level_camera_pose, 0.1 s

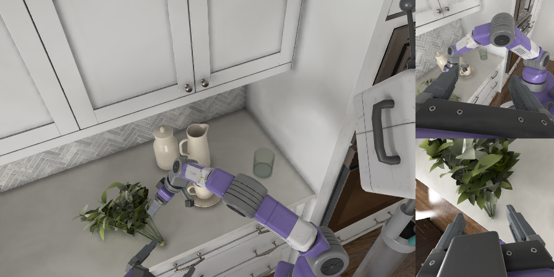R -227 1113 706, -52 85 -9, 42 35 84, 80. L -114 767 343, 44 36 82, 80 25 -54, 94. Camera 1304, -3 73 68, 100 4 0
R443778427448585491542535584080 L471692336544536582580525446094

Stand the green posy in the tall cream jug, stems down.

R443779427450586490545536582080
